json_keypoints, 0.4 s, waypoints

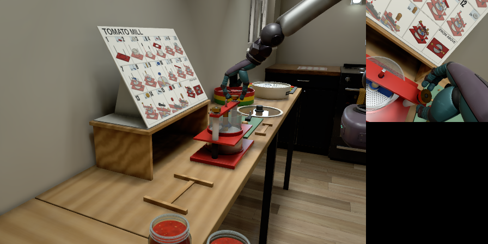R 507 98 184, -1 0 -100, 100 -4 -1, 34, tips 15 22 124, 24 72 125, 7 71 125, -10 40 66, -21 39 60. Base. Camera 195 1102 395, 44 -85 -29, -89 -46 0
{"arm": {"points": [508.6, 98.3, 303.5, 480.1, 99.0, 183.8, 534.2, 97.0, 183.2], "thumb": [14.8, 22.1, 124.3], "index": [23.6, 71.5, 125.5], "middle": [6.7, 71.0, 125.0], "ring": [-9.7, 40.4, 66.1], "little": [-21.0, 38.8, 59.9]}, "base": [0.0, 0.0, 0.000]}

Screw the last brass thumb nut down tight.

{"arm": {"points": [509.0, 97.7, 303.9, 484.3, 83.3, 184.2, 532.1, 110.5, 183.7], "thumb": [14.6, 22.2, 124.3], "index": [23.8, 71.8, 124.7], "middle": [6.8, 71.5, 125.0], "ring": [-9.8, 39.8, 65.4], "little": [-21.1, 39.2, 59.7]}, "base": [0.0, 0.2, 0.000]}
